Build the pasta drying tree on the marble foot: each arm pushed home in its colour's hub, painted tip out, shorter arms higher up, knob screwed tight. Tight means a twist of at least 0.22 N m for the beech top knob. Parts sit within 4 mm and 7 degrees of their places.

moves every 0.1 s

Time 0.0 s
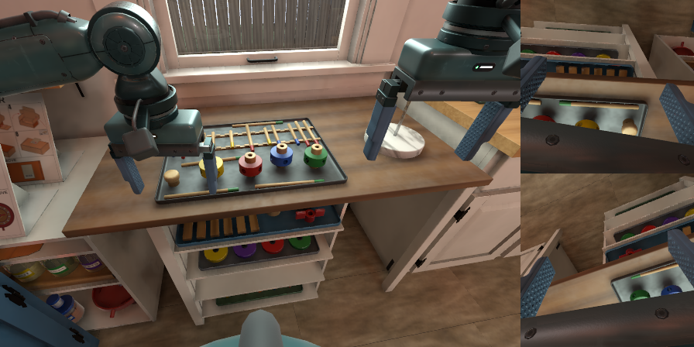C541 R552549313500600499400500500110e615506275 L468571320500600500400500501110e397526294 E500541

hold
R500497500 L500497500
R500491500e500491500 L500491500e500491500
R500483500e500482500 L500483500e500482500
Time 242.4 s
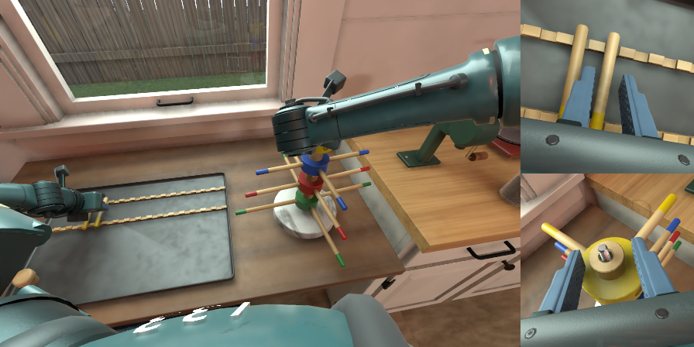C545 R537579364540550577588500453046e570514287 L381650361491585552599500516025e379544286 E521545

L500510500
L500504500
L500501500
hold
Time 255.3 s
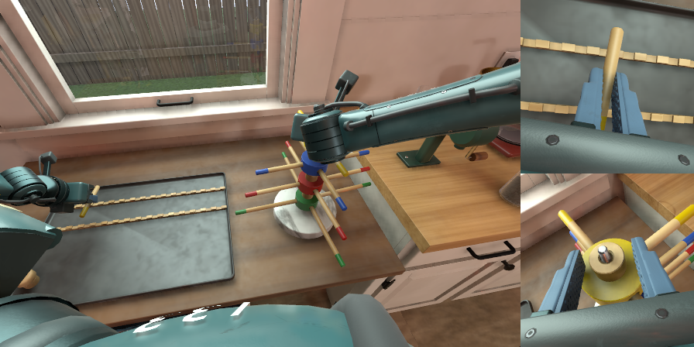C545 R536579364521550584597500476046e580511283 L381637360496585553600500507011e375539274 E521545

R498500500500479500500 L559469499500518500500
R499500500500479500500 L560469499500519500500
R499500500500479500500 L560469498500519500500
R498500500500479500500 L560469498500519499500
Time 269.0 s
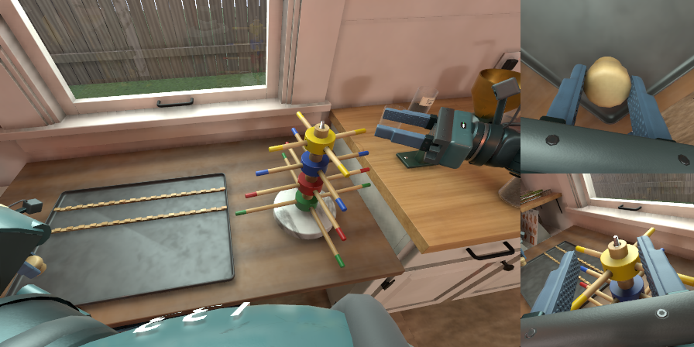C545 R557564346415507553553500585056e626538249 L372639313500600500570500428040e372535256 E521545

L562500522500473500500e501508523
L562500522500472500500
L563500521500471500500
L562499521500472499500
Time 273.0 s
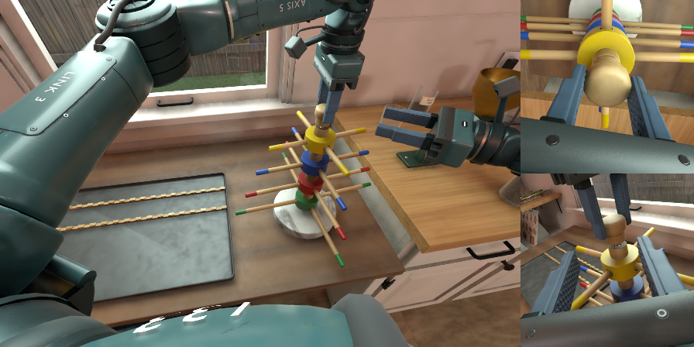C545 R557563346415507553553500585056e626537249 L536570361500600501491499600040e468525329 E521545

L500504501500524500500
L499503501500547501500
L499504501501557501500
L499504501501558501500
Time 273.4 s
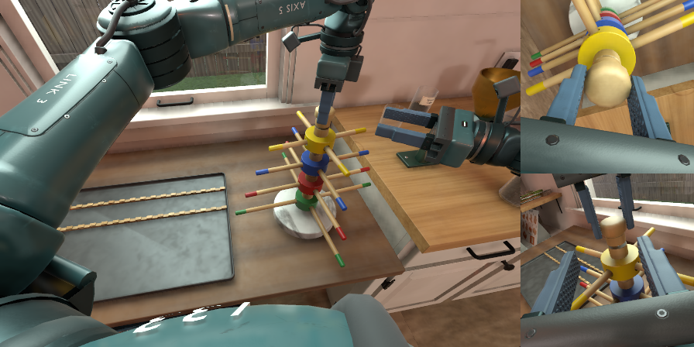C545 R557563346415507553553500585056e626538249 L536571361501600501547499588040e467525329 E521545

L499503501500559501500
L500503501500559502500
L499503501501559502500
L499503501500560501500
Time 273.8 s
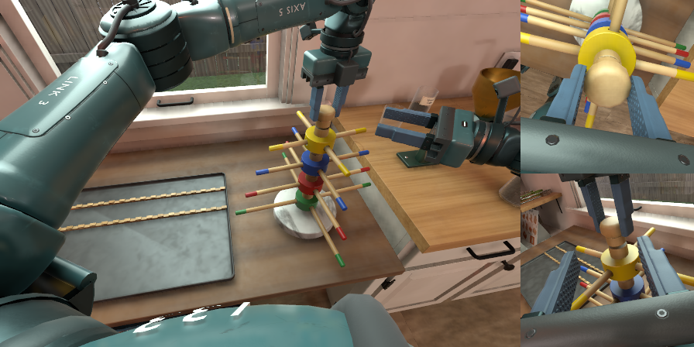C545 R557563346415507553553500585056e626538249 L536571361501600501598499520040e468526330 E521545

L499503501500560502500
L499503501500560502500
L499503501500559502500
L500503501501559502500
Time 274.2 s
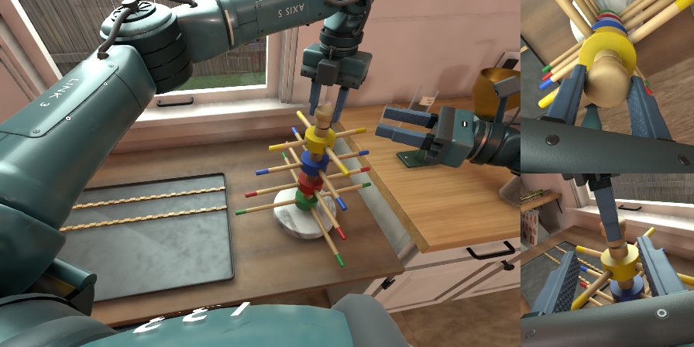C545 R557563346415507553553500585056e626538249 L536571361501600500577499436040e468527330 E521545

L500503501501559502500
L500503501500560501500
L500503501500559501500
L500503501501559501500
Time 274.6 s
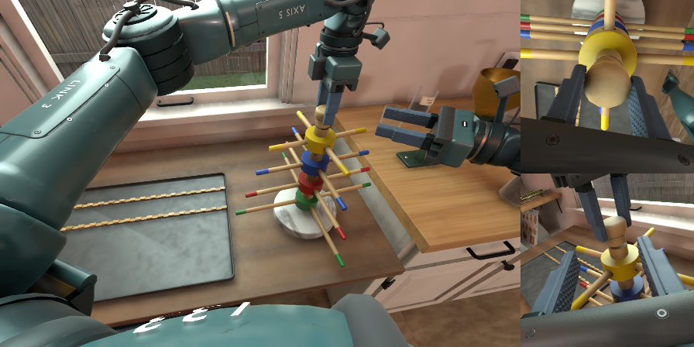C545 R557563346415507553553500585056e626537249 L536571361501600501500501400040e468528330 E521545

L500503501501559501500
L500503501501560501500
L500503501500560501500
L500503501500560501500
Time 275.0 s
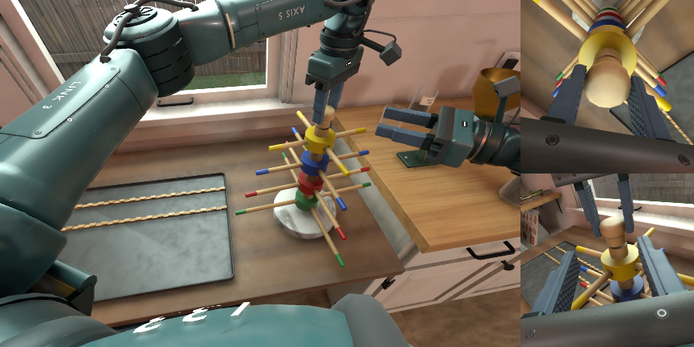C545 R557563346415507553553500585056e626537249 L536571361501600501430501428040e468528330 E521545

L500503501500560501500
L500503501500559502500
L499503501501559502500
L499503501501559502500
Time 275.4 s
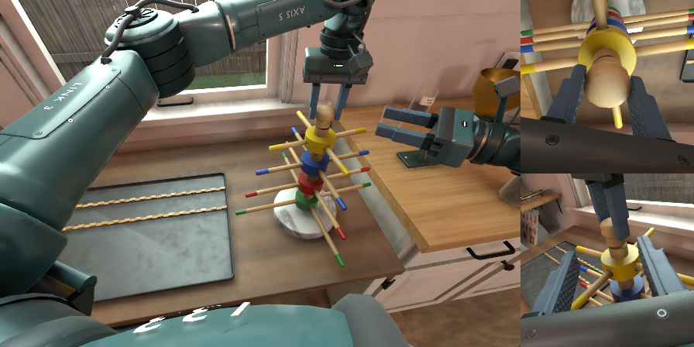C545 R557563346415507553553500585056e626537249 L536571361501600501402501520040e468529330 E521545

L499503501500559502500
L500503501500555502500
L500503501500535502500
L499503501501513501500
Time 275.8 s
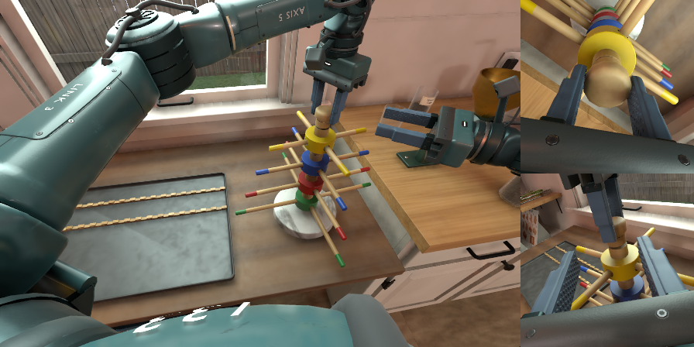C545 R557563346415507553553500585056e626537249 L536571361501600500440500580040e468529330 E521545

hold
hold
L500503501500501501512
hold
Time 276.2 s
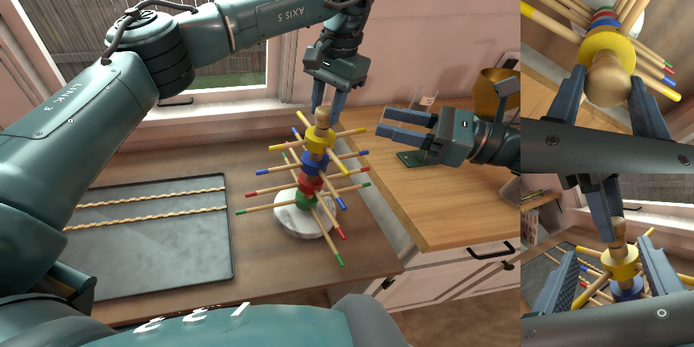C545 R557563346415507553553500585056e626537249 L536571361501600501442500582041e468529330 E521545

hold
L500500499
L500499499500496500500
L500499500500475500500
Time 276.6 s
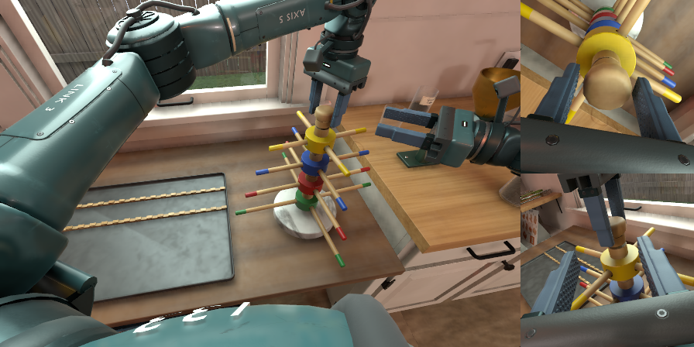C545 R557563346415507553553500585056e626537249 L536572361500600501441500581052e468529330 E521545

L500500500500453499500
L500500500500444499500
L499500500500441499500
L500500500500442499500
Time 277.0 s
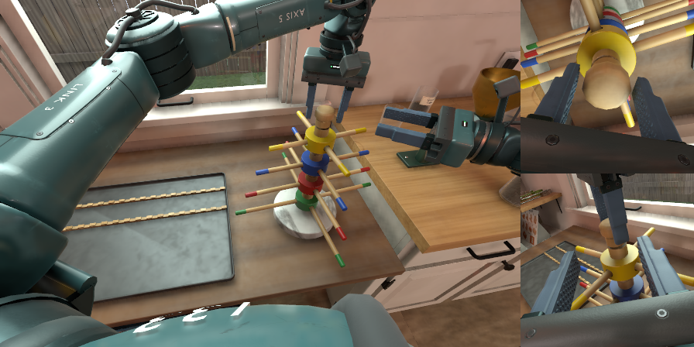C545 R557563346415507553553500585056e626537249 L536572361501600501401500515052e468529330 E521545

L500500500500442499500
L500500500500441500500
L500500500500441499500
L500500500500442499500
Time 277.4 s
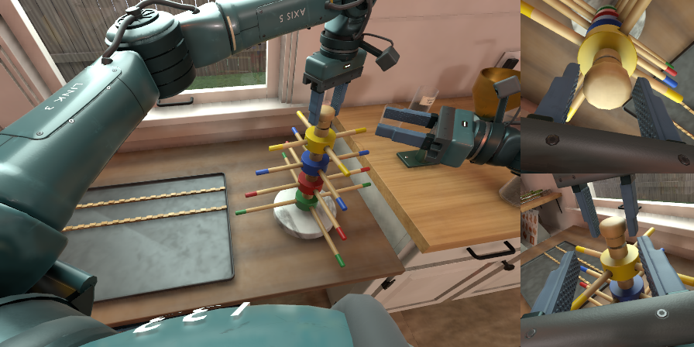C545 R557563346415507553553500585056e626537249 L536572361500600501426501433052e468529330 E521545

L500500500500441499500
L500500500500442499500
L500500500500442499500
L500500500500441499500
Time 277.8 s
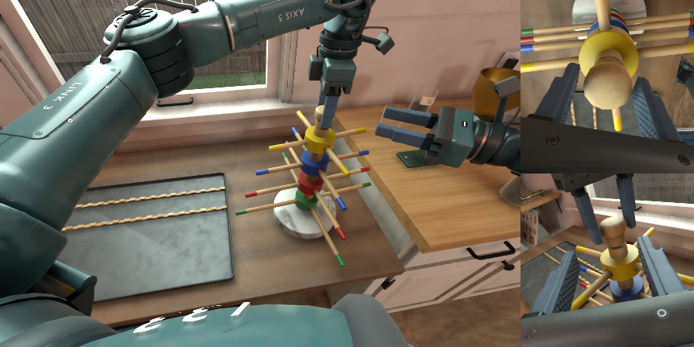C545 R557563346415507553553500585056e626537249 L536572361501600501504501400052e468529330 E521545

L500500500500441499500e501495500
L500500500500441499500
L500500500500442499500
L500500500500442499500
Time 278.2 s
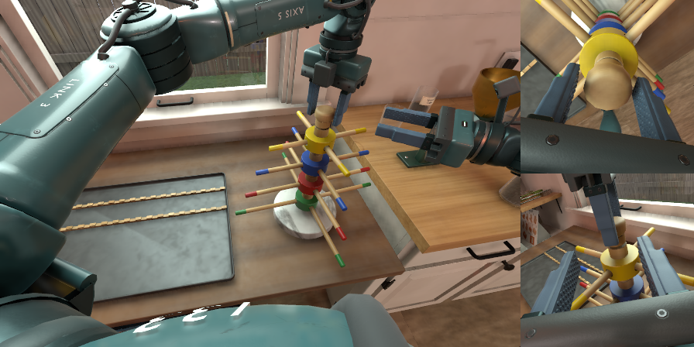C545 R557563346415507553553500585056e626538249 L536572361501600501573500432052e467527330 E521545

L500500500500441500500
L500500500500441499500
L500500500500441499500
L500500500500441499500
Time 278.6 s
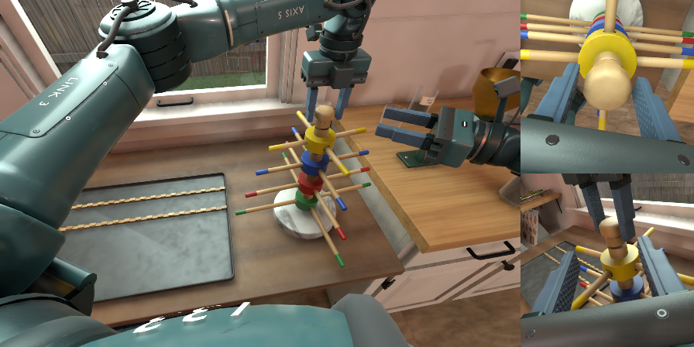C545 R557564346415507553553500585056e626537249 L536572361501600501597499524052e467527330 E521545

L500500500500441499500
L500500500500441499500
L500500500500442499500
L500500500500441499500
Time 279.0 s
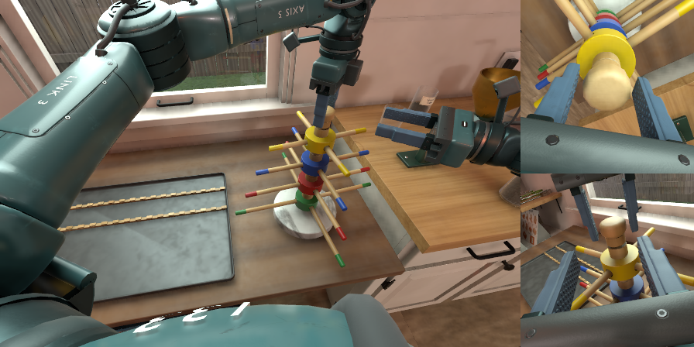C545 R557564346415507553553500585056e626537249 L536572361500600501542499591052e467526329 E521545

L500500500499445499482
L500500500499466500500
L500500500500489500500
hold
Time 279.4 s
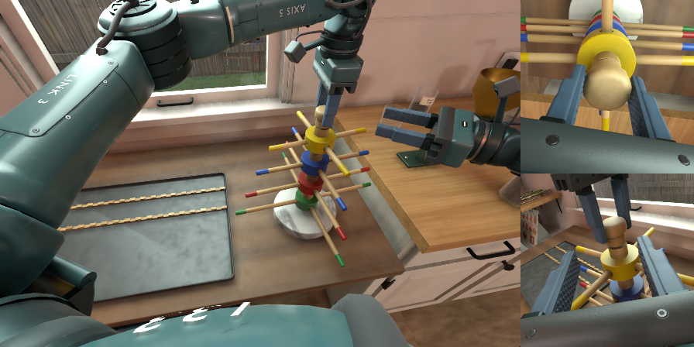C545 R557563346415507553553500585056e626537249 L536572361500600501491499600040e468525329 E521545

L500500501500504500500
L500500501500525500500
L500500501501547501500
L500500500501557501500
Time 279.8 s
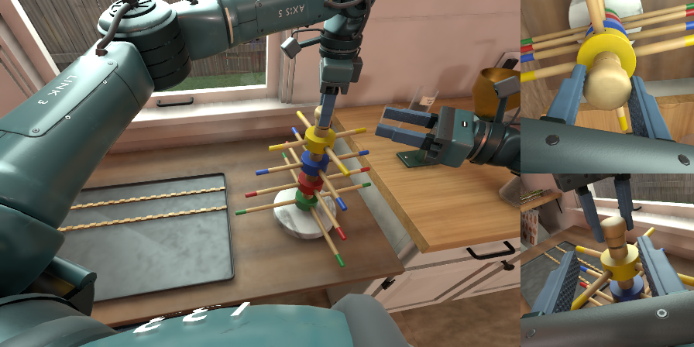C545 R557563346415507553553500585056e626537249 L536572361500600501527499596040e468526329 E521545

L501500500500558501500
L500500500500559501500
L500500500500559501500
L500500500500558501500
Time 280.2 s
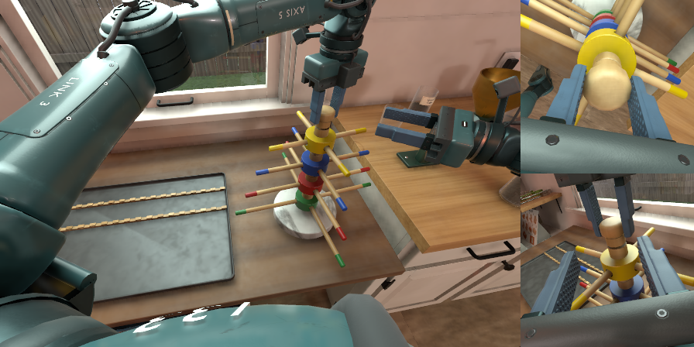C545 R557564346415507553553500585056e626537249 L536572361500600501591499541040e468527330 E521545

L500500500500559501500
L500500500500560501500
L500500500500559502500
L499500500500559502500
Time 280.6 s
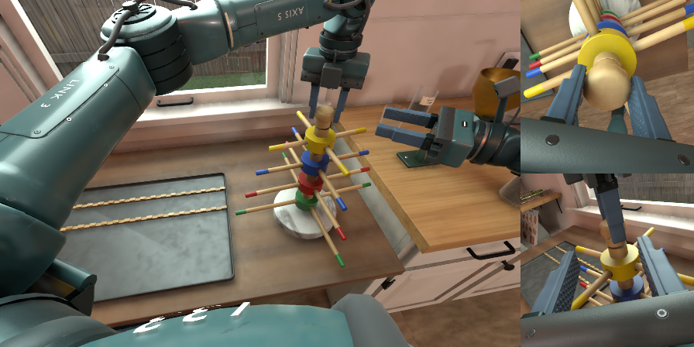C545 R557564346415507553553500585056e626537249 L536572361501600501589499455040e468528330 E521545

L499500500501559502500
L499500500501559502500
L499500500501559502500
L499500500501559501500
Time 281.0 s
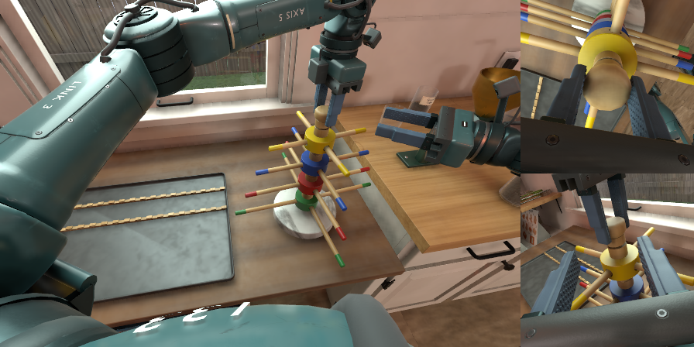C545 R557564346415507553553500585056e626537249 L536572361501600500521500402040e468528330 E521545

L499500500501558501500
L499500500501559501500
L499500501501559501500
L499500501501558501500
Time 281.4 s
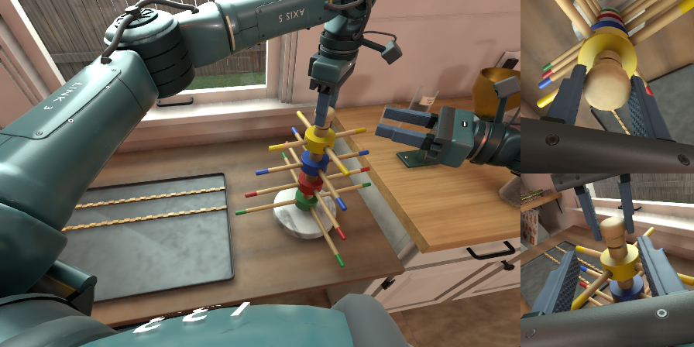C545 R557564346415507553553500585056e626537249 L536572361501600500438501422040e468529330 E521545

L499500501501559501500
L499500501500559501500
L499500501500559501500
L499500501500559501500
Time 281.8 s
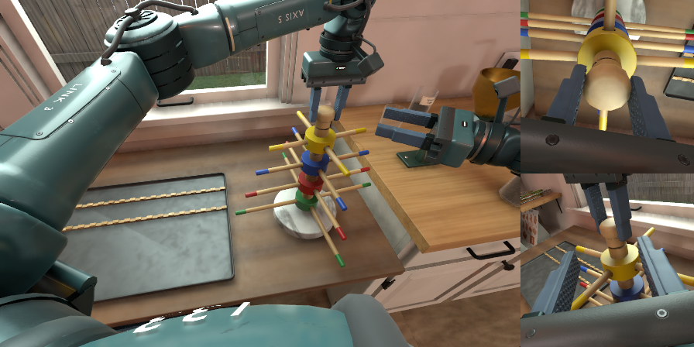C545 R557563346415507553553500585056e626537249 L536572361501600501400501499040e468529330 E521545

L500500501501559502500
L500500501501559502500
L500500501501554502500
L500500501500534501500
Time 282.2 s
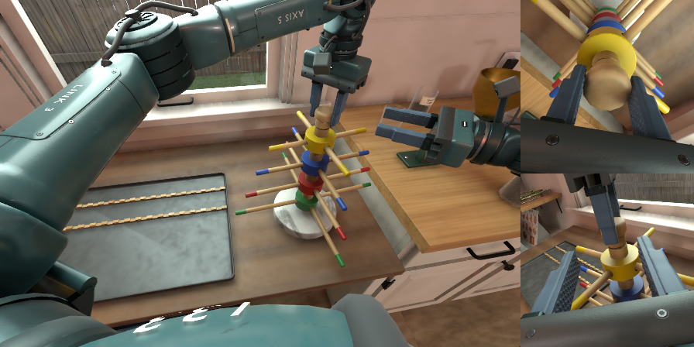C545 R557563346415507553553500585056e626537249 L536572361501600501434500575040e468530330 E521545

L500500501500512501500
hold
hold
L500500501501500500512
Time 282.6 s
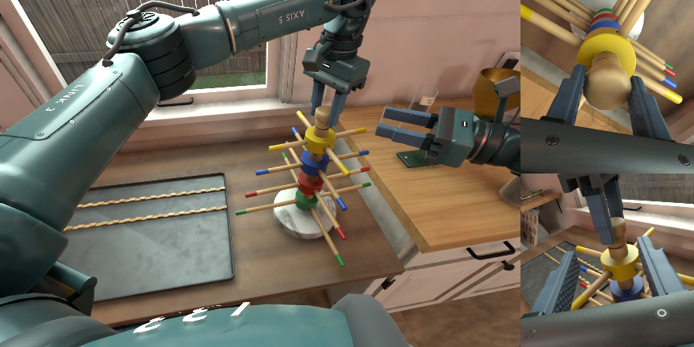C545 R557563346415507553553500585056e626538249 L536572361500600500443500582040e468530330 E521545

hold
hold
hold
L501500499500495500500
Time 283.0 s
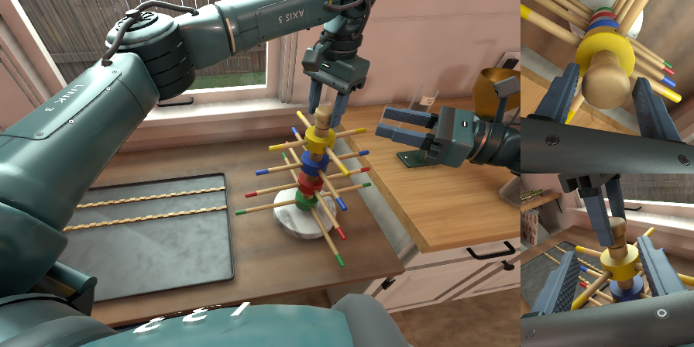C545 R557564346415507553553500585056e626537249 L536572361500600501443500582052e468529330 E521545

L500500500500475500500
L500500500500454499500
L500500500500444499500
L500500500500441499500
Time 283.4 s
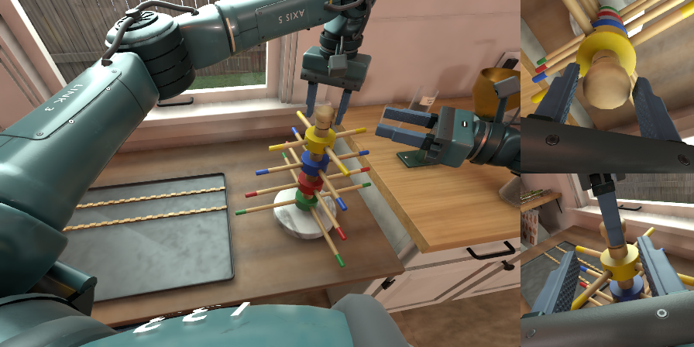C545 R557564346415507553553500585056e626537249 L536572361501600501407500536052e468529330 E521545

L500500500500442499500
L500500500500441499500
L500500500500442499500
L500500500500441499500
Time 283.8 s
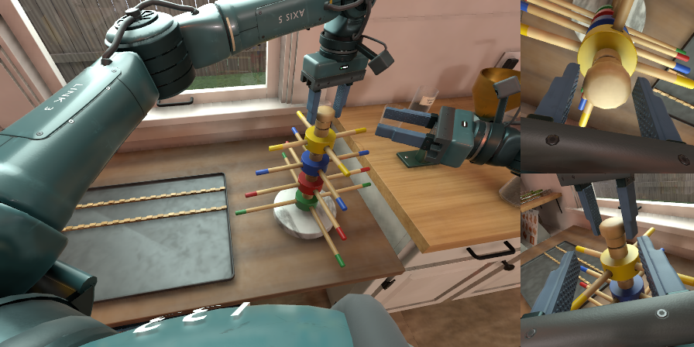C545 R557564346415507553553500585056e626537249 L536572361500600501413501451052e468529330 E521545

L500500500500441499500
L500500500500442499500
L500500500500441499500
L500500500500442499500
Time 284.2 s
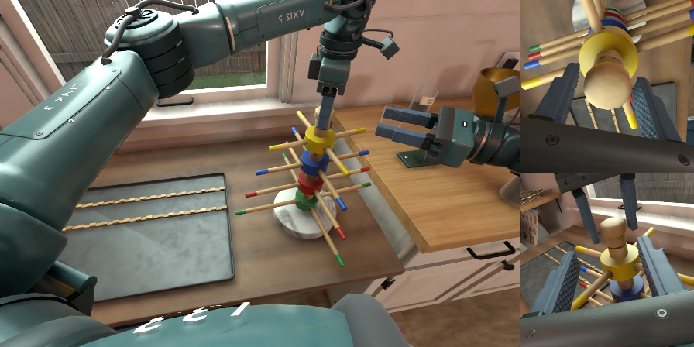C545 R557564346415507553553500585056e626537249 L536572361500600501483501401052e468529330 E521545

L500500500500442499500e499494499
L500500500500441499500
L500500500500441499500
L500500500500441499500
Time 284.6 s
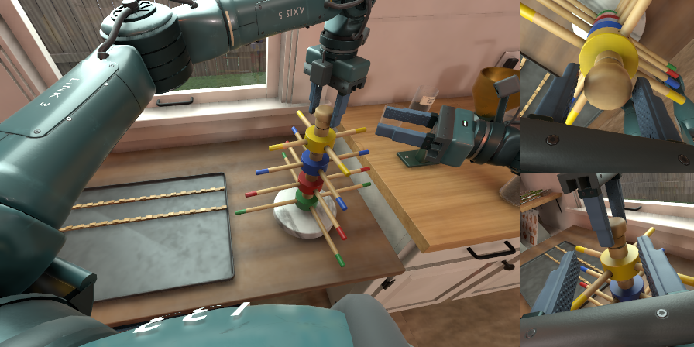C545 R557563346415507553553500585056e626537249 L536572361501600501556501417052e468527330 E521545

L500500500500441499500
L500500500500441499500
L500500500500441499500
L500500500500441499500
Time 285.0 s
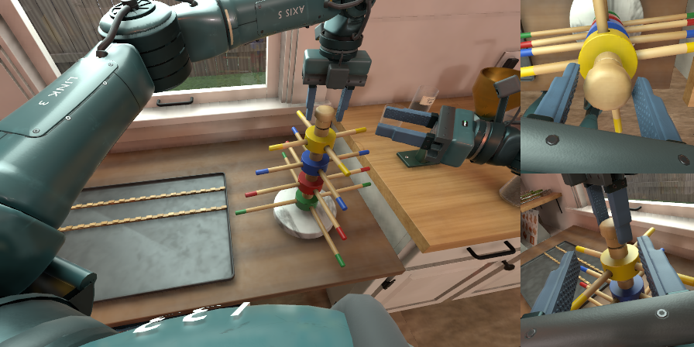C545 R557563346415507553553500585056e626537249 L536572361501600501600499503052e467526330 E521545

L500500500500441499500
L500500500500442499500
L500500500499442499500
L500500500499441499500
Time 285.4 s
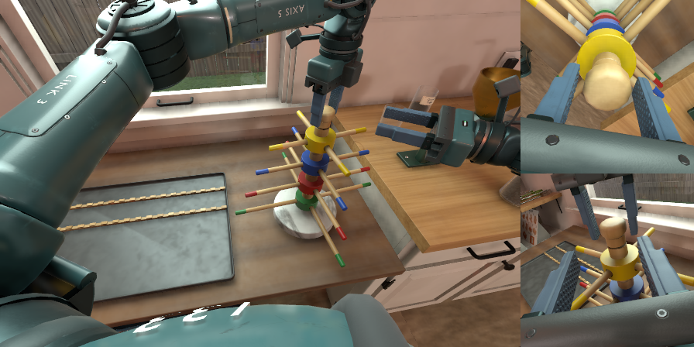C545 R557563346415507553553500585056e626537249 L536572361501600501561499579052e467526329 E521545

L500500500500441500500
L500500500500446500482
L500500500500466499500
L500500500500488500500
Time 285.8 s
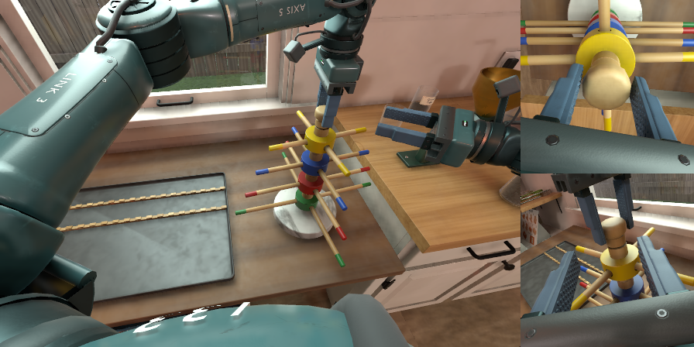C545 R557563346415507553553500585056e626537249 L536572361500600501493499600042e467525329 E521545

L500500500500498500500
L500500501500504500500
L500500501500525500500
L500500500500547501493
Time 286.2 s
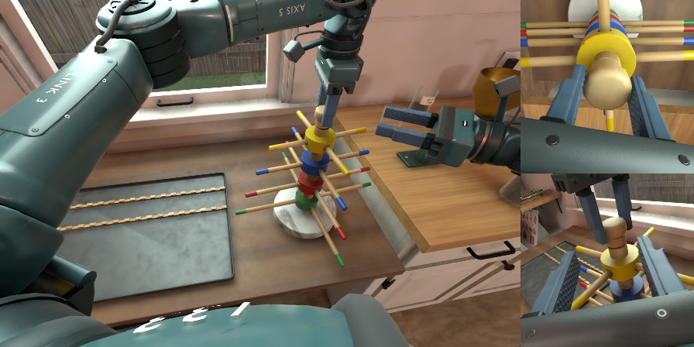C545 R557563346415507553553500585056e626537249 L536572361500600501498499600040e468525329 E521545

L500500500500557501504
L500500500500559501500
L500500500500559501500
L500500500500558501500
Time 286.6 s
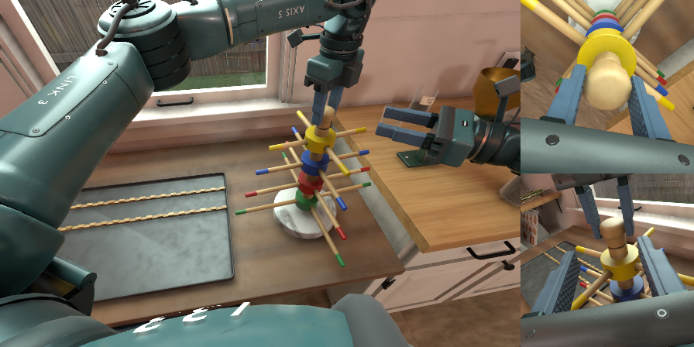C545 R557563346415507553553500585056e626537249 L536572361501600501581499559040e467526329 E521545

L500500500500558501500
L500500500500559502500
L500500500500558502500
L500500500500558502500
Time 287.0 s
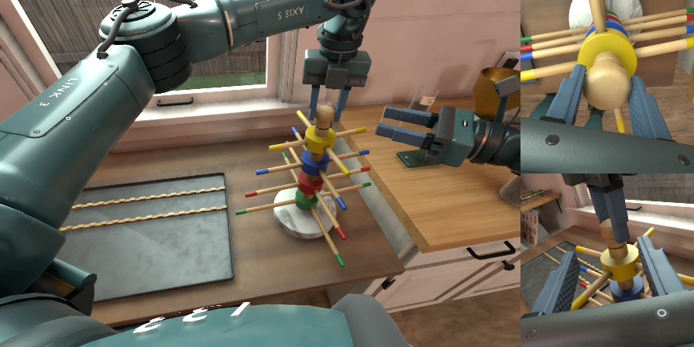C545 R557563346415507553553500585056e626537249 L536572361501600501597499476040e467527330 E521545

L499500500500560502500
L499500500501559502500
L499500500501559502500
L499500500501559501500
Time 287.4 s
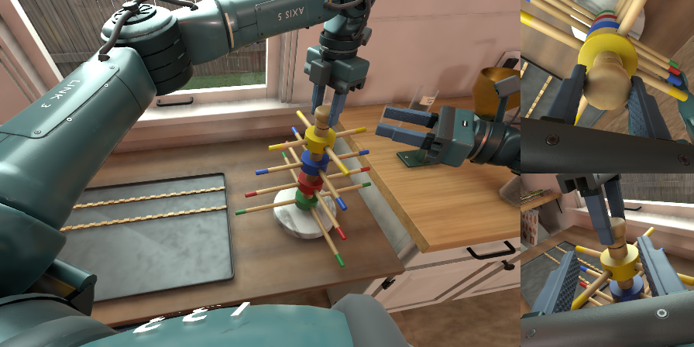C545 R557563346415507553553500585056e626537249 L536572361501600500542500409040e468528330 E521545

L499500500501559501500
L499500500501558501500
L499500500501559501500
L499500501501559501500
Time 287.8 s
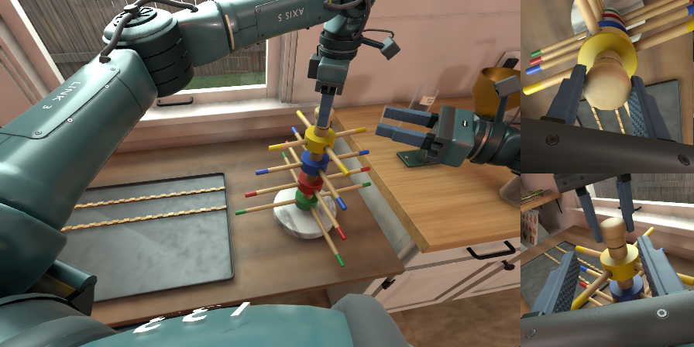C545 R557563346415507553553500585056e626537249 L536572361501600500467501406040e467528330 E521545

L499500501501559501500
L499500501501559501500
L499500501500558501500
L499500501500558501500
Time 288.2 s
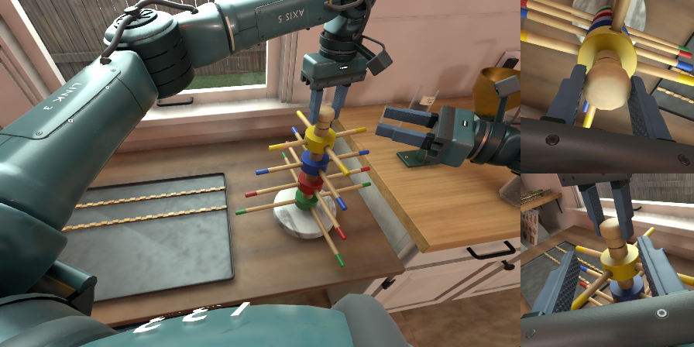C545 R557563346415507553553500585056e626537249 L536572361501600501403501477040e468529330 E521545

L499500501500559501500
L500500501501559502500
L500500501501559502500
L500500501501555502500
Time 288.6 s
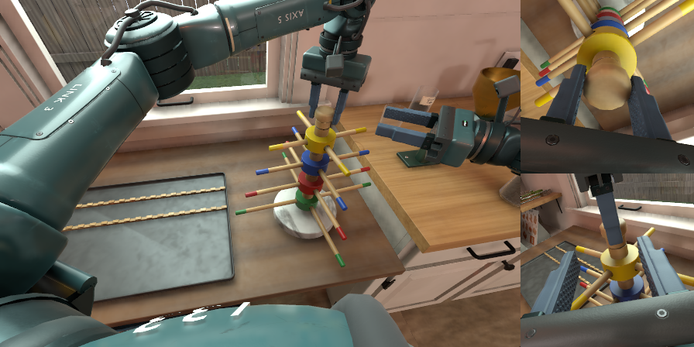C545 R557563346415507553553500585056e626537249 L536572361501600501420501560040e468529330 E521545

L500500501501534501500
L500500501501512501500
hold
hold
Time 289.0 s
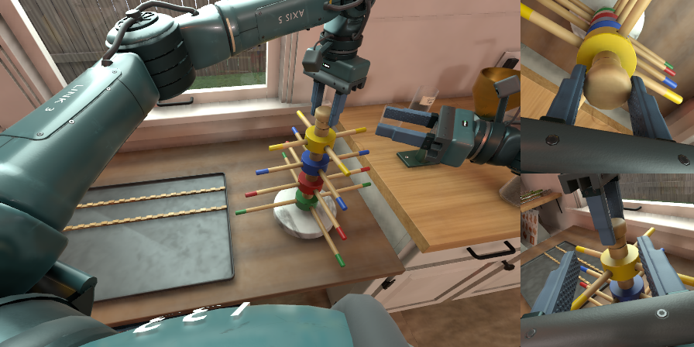C545 R557563346415507553553500585056e626537249 L536572361501600500442500582040e468529330 E521545

L500500501501500501512
hold
hold
hold
